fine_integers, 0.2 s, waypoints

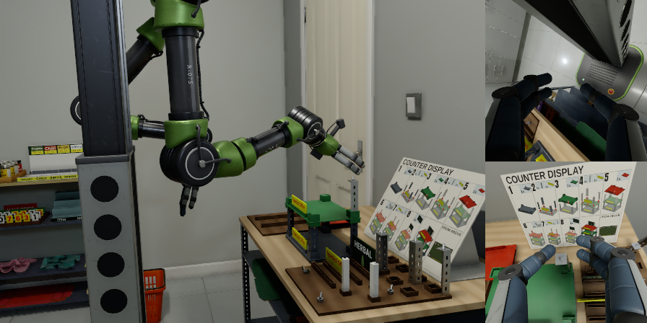R 559 -8 280, 80 3 -61, 1 -100 -3, 29, tips 0 -24 146, 12 23 146, -12 22 147. L 75 130 165, -21 -64 -74, -24 77 -59, 40, tips 0 29 146, 12 -28 146, -12 -28 147. Base. Camera 19 -1122 474, 18 97 -14, 98 -19 -3
55855,-831,28025,-27873,65,-13810,2948,0,-2407,14572,1151,2258,14622,-1152,2243,14667,7513,13046,16454,2245,-26817,9580,4032,0,2934,14564,1151,-2836,14649,-1151,-2780,14658,0,0,0

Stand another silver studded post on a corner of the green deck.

58338,-7265,26865,-29619,2888,-9494,2961,0,-2398,14576,1151,2271,14616,-1152,2255,14677,7520,13051,16454,2250,-26818,9566,4032,0,2990,14592,1151,-2817,14649,-1151,-2788,14651,-4,-6,0
